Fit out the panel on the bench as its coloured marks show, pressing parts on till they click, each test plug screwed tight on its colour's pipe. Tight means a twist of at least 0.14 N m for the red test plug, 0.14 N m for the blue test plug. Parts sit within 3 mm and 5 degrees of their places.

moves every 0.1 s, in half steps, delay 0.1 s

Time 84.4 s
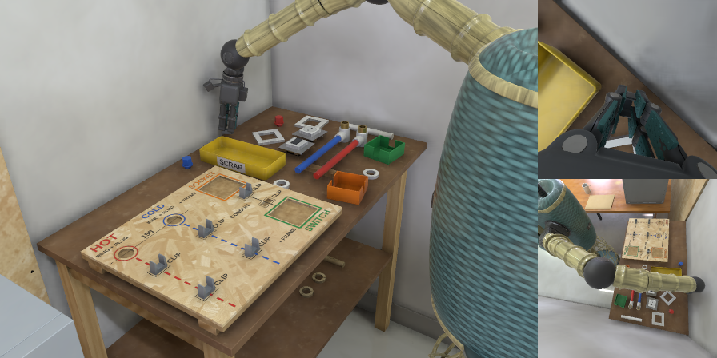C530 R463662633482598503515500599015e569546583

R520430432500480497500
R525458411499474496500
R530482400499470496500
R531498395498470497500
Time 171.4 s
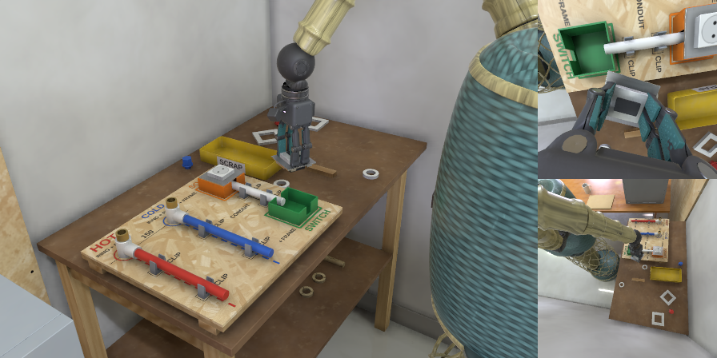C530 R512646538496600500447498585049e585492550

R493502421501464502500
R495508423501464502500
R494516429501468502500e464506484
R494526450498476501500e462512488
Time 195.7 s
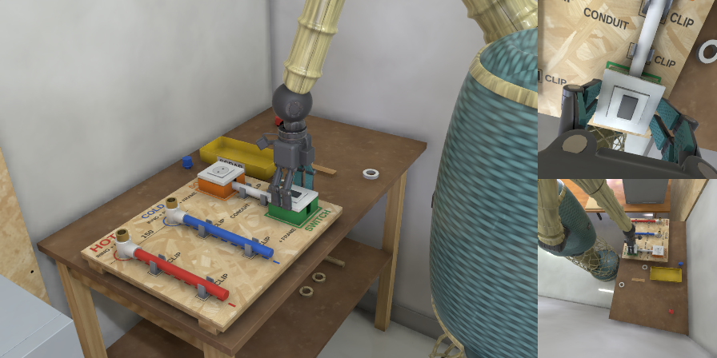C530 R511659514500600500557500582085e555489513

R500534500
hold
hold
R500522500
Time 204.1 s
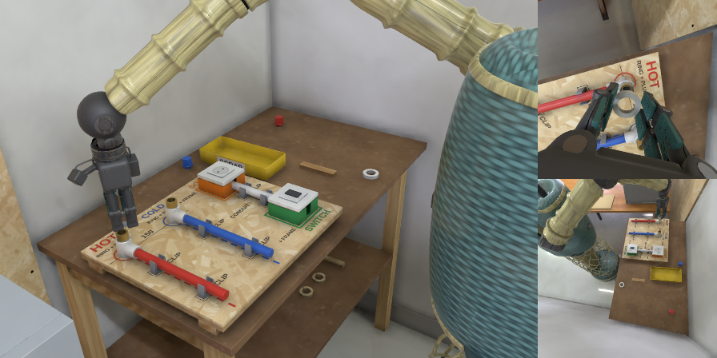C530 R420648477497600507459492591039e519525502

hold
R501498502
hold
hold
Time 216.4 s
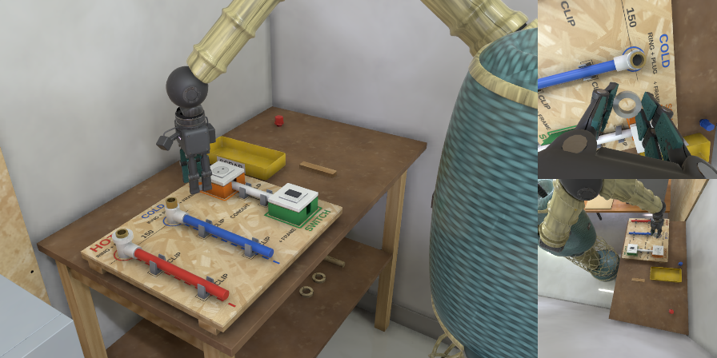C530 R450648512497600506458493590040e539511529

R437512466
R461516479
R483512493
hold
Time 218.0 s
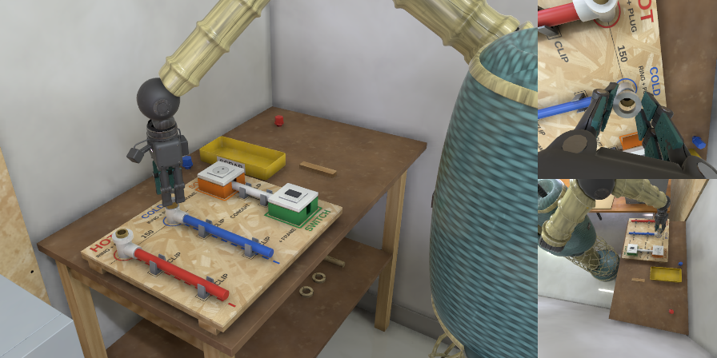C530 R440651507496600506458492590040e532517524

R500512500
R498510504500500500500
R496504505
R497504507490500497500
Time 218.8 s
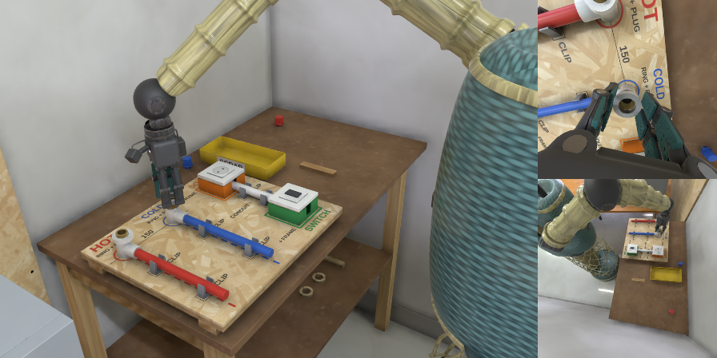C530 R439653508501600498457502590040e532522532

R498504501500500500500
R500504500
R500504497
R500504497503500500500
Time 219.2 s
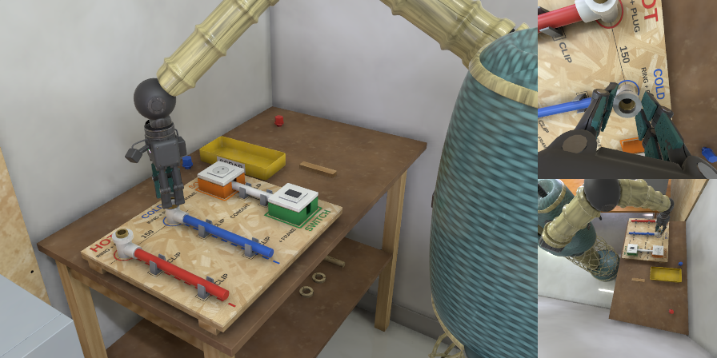C530 R439653508500600498457502590040e532523532

hold
R503504500
R501504502
hold
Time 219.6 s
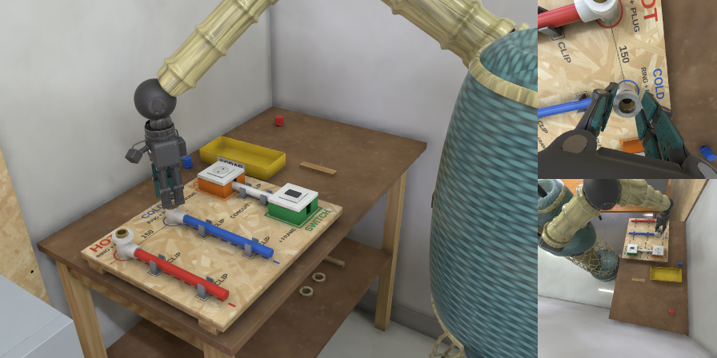C530 R439653508500600499457501590040e532522531

R498504501
R497504500
R499504498
R500506500
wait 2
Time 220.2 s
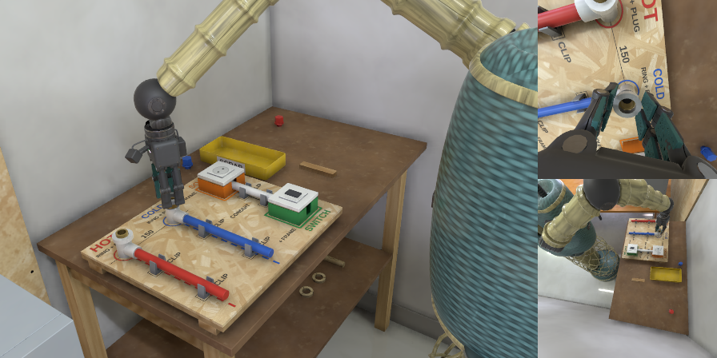C530 R439653508500600499457501590040e532522531

R502496499503502500500
R500488497506502501500
R499486496507500503500
R502488496508500504500
R502494496509500506500
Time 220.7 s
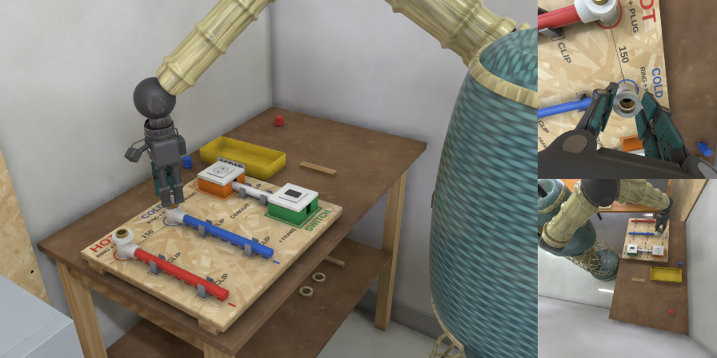C530 R439652508499600502457498590040e532520528

R502496496508500504500
hold
hold
hold
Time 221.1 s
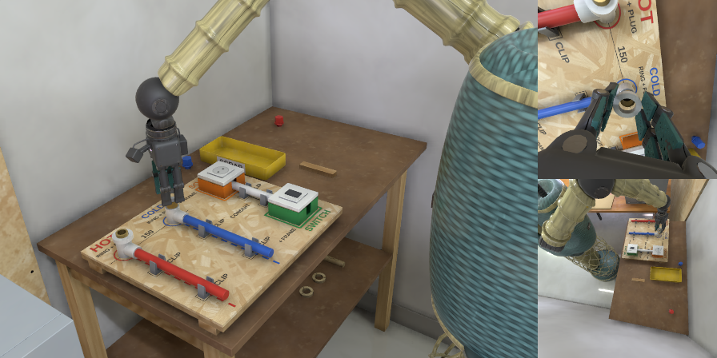C530 R440651507496600507458492590040e532516524

R499502498502500496500
R498506497504500495500
R498512497
R497514500
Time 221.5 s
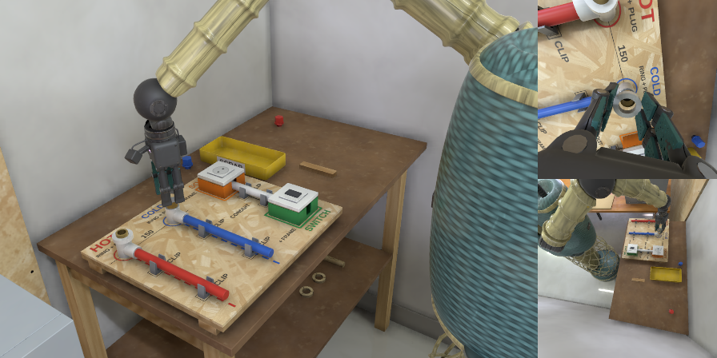C530 R440652507499600508457492590040e531517522

R498508504
R497504507
R497504507490500497500
R499506506484500494500
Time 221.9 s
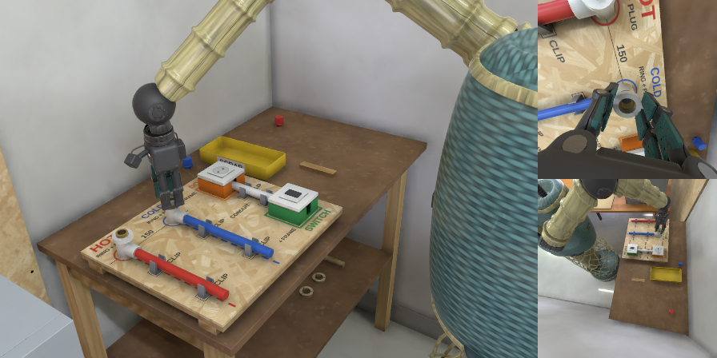C530 R439654507499600508457492590040e530518522

R499506506487500495500
hold
hold
R499508498e497504500
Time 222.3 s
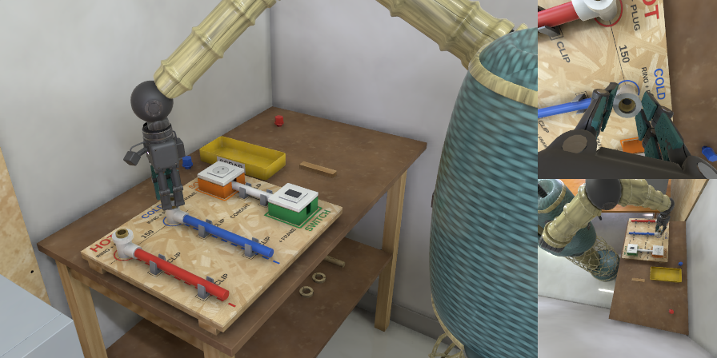C530 R439654508503600499457502590040e531523530

R500514497e496508501
R500518497e493510500
R500514497e494508499
Re497504500
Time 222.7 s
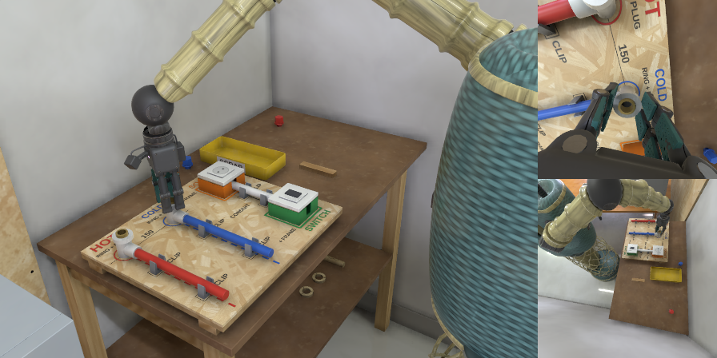C530 R439657508502600500457501590040e530524530

R500502500
R500502500
hold
hold
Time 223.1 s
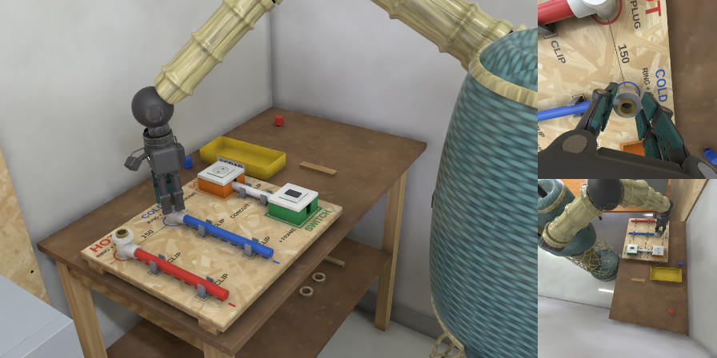C530 R439657508502600500457501590040e530525530

R500502500500500500515
hold
hold
hold
R503488500
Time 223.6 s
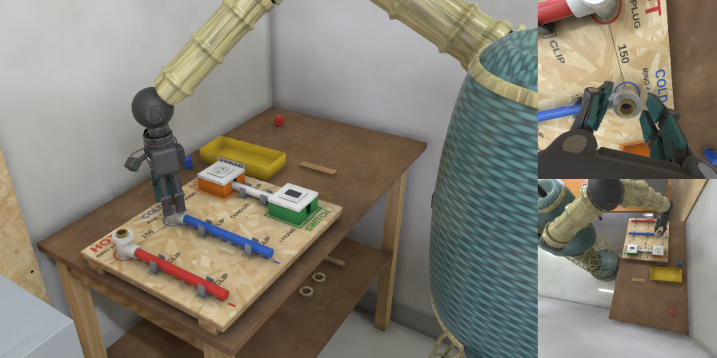C530 R439657508502600500457501590055e529525530

R503468505
R509452520
R520448545500502500500
R531456571500502500489
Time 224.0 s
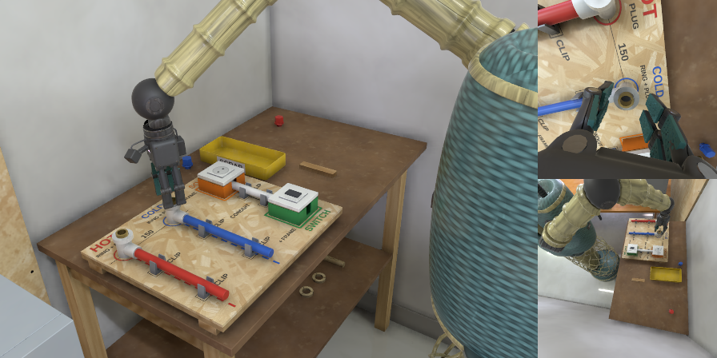C530 R440652509502600500457501590055e532521531

R538474588500504500500e549484556
R542490595
R543498599500504500500
R543500599500504500500
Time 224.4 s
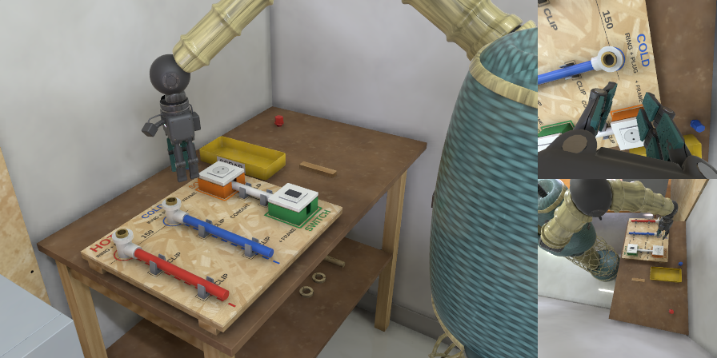C530 R448645527502600500459501591044e543517542

R545500598e547502553
R542498598502504499500e548504554
R543500599e546506551
R542500598500504500500
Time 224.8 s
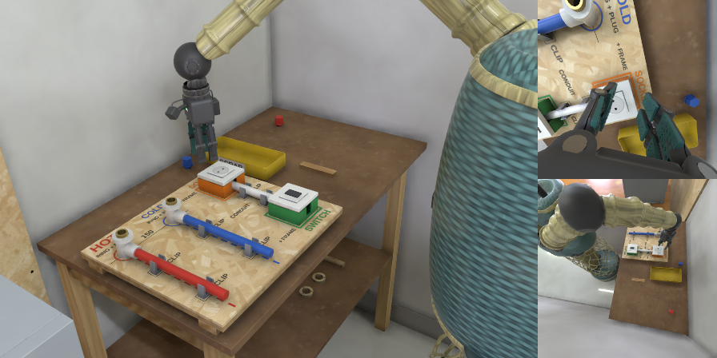C530 R458645552502600500462500593044e556517556

R542500598500504500500
R543498599500504500500
R542498598
R545500598502504499500e547514543
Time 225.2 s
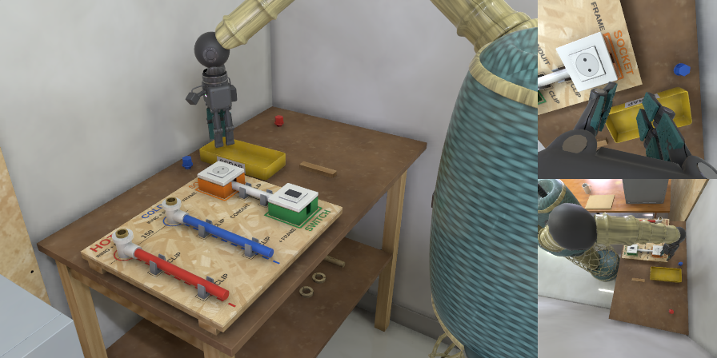C530 R466645570501600500465501593044e564519564

R544500597503504500500e547516543
R542500598501504502500
R542498598500504500500
R542498598
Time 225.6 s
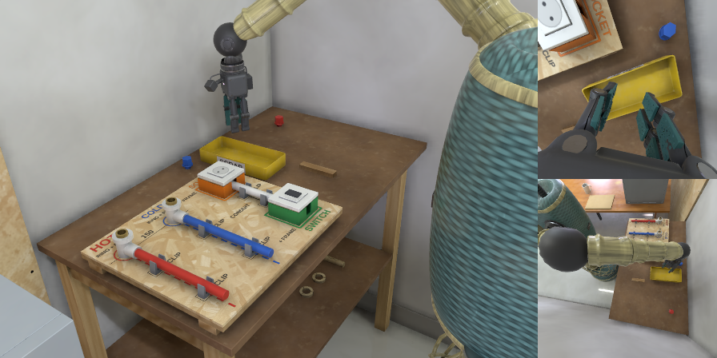C530 R475645592501600500467500594044e574522573

R544500597500504500500
R544500597e539526534
R542500598503504500500e537528532
R542500598503504500500
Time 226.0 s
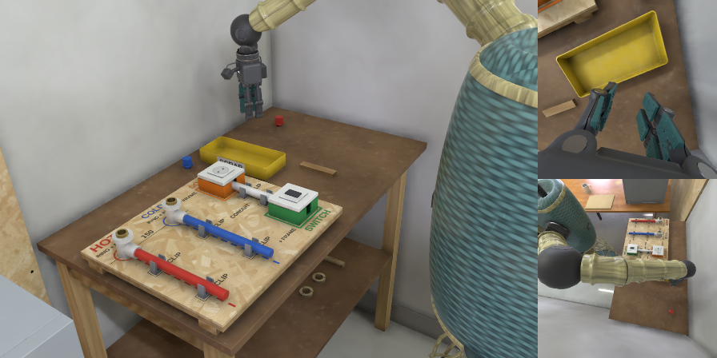C530 R484645614501600499469501595044e583527581

R541498596500504500500
R542498595
R544500597502504499500
R542508595503504500500e518538526
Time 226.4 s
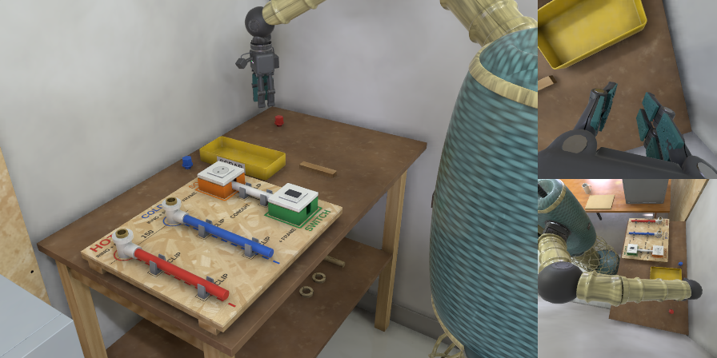C530 R493645635500600499472501596044e589533587

R539518593501504502500
R534540579
R523564557
R513570532
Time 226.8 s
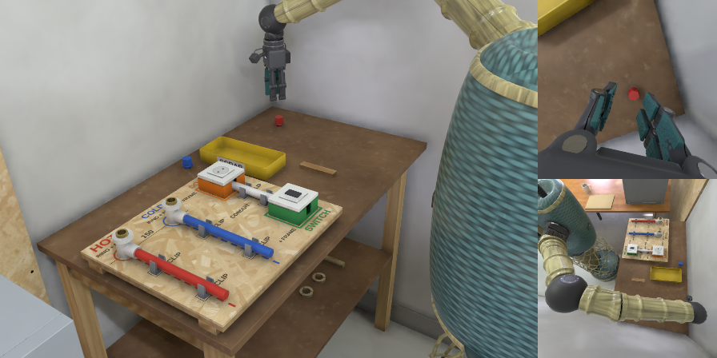C530 R502650655500600499474501597044e592543592

R506556513
R501532502
hold
R498500497
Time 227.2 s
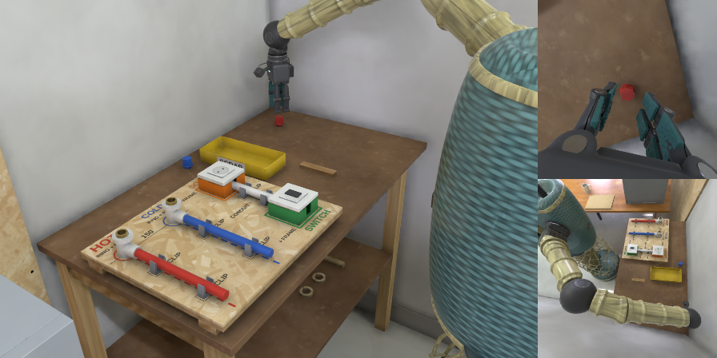C530 R504662660500600500474501597044e589551594

hold
hold
hold
hold
R499496496
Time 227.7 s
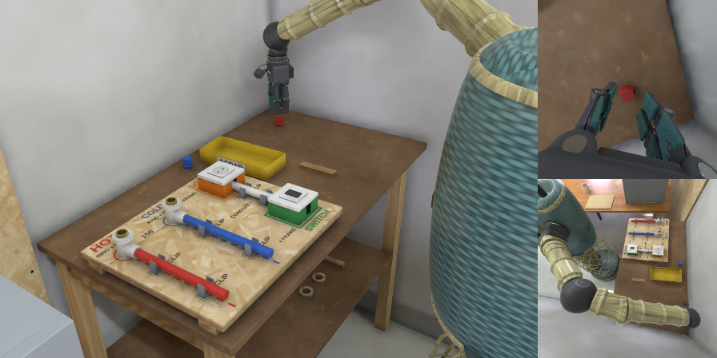C530 R504663660500600500474500597044e589551594

hold
hold
hold
R497512500
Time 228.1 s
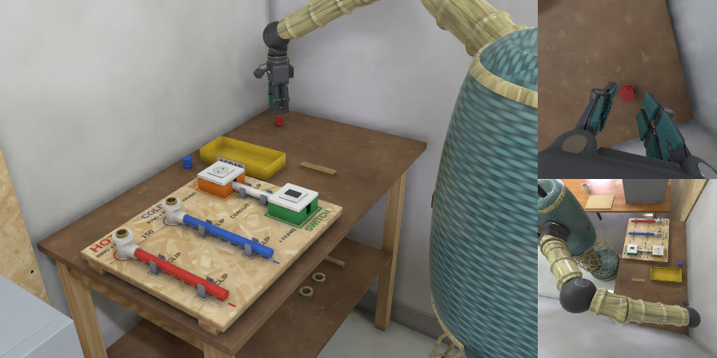C530 R504662659500600500474500597044e589550594

R497524500500498500500
R497534500
R497536500
R499532498e496522505
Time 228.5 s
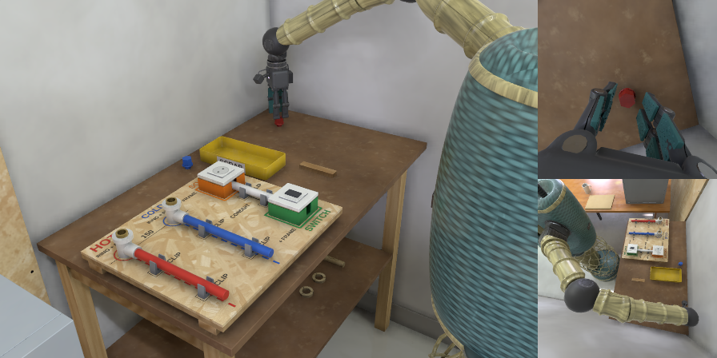C530 R503669660500600500474500596044e587555594

R499522498e501516504
hold
R500502497
R500498497500498500460
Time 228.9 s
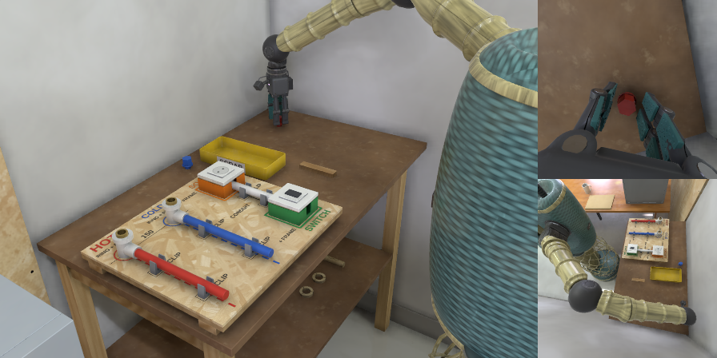C530 R503672660500600500474500596044e587557595

R499498498500498500460
R500498500500500500460
R499498498500500500469
hold
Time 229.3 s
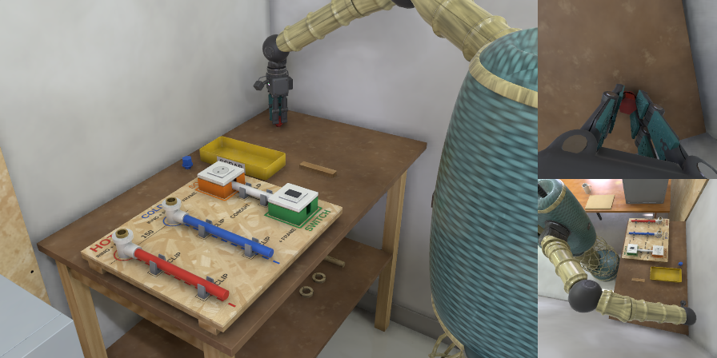C530 R503672660500600500473500596022e587557595

hold
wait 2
R502476499
R502452499
R500420497
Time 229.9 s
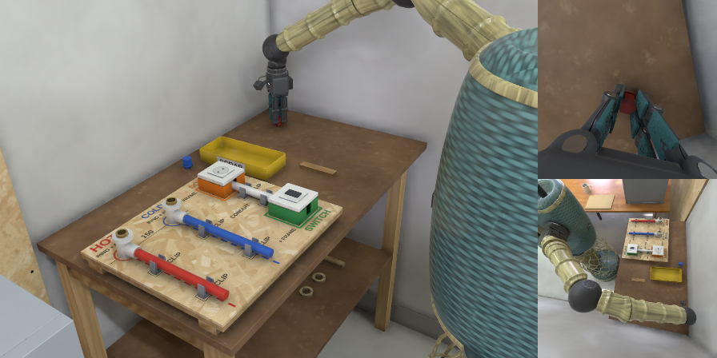C530 R503669660500600500473500596021e588554595

R497402492
R487398475500498500500e518442485
R479410453500494500500e513444484
R469436431499490498500e502448479
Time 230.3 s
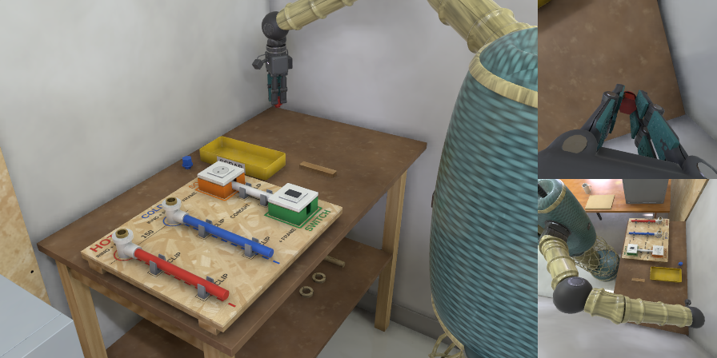C530 R502650656499600500472500596021e592541592

R458460412499486498500e492456479
R452484401499486498500e484464477
R451496400500486500500e479470478
R452500397500484500500e477474477
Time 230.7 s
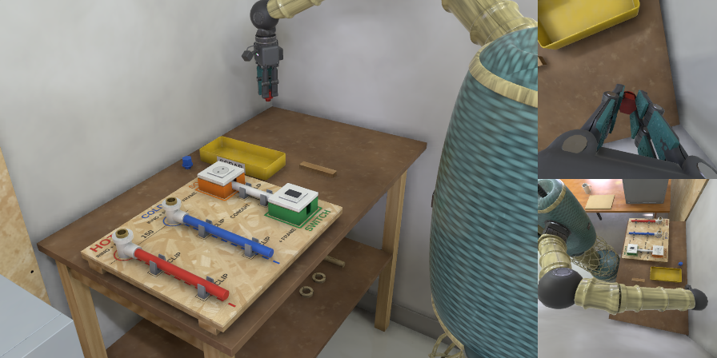C530 R494642640500600500464500593021e591534588

R453498399500484500500e474476477
R451500400498484501500e471478476
R451498400498486501500e468480476
R450498398500486500500e464482474
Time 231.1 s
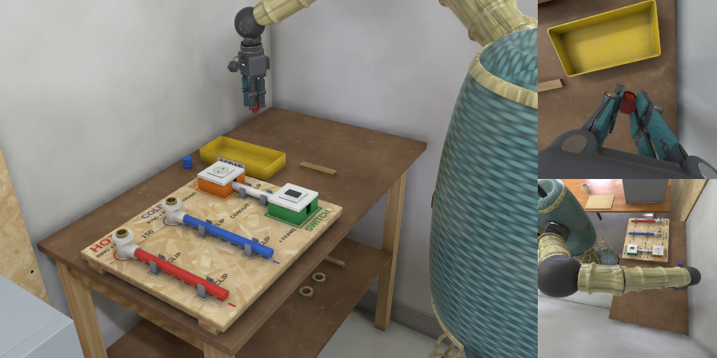C530 R483643615500600500452500588021e583528581

R453500399500484500500
R453500399498484501500
R452498397498486501500
R453498399499486498500
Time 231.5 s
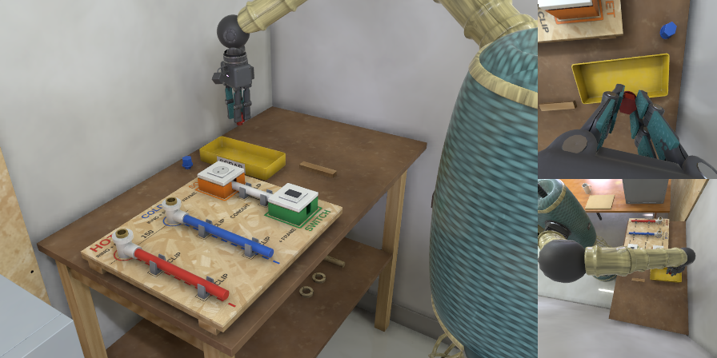C530 R474643596499600500443499582021e577525576

R451500400499484498500e456494470
R451500400498484501500e458496471
R454500400498486501500e456494465
R454498400500486500500e453494462
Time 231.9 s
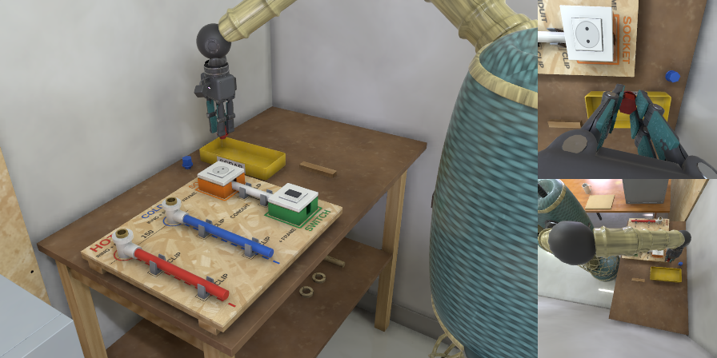C530 R462642572500600500433500574021e564522566

R452500397500484500500e451498461
R450500398498484501500e451498459
R451500400498484501500e451502459
R453500399500486500500e452504456
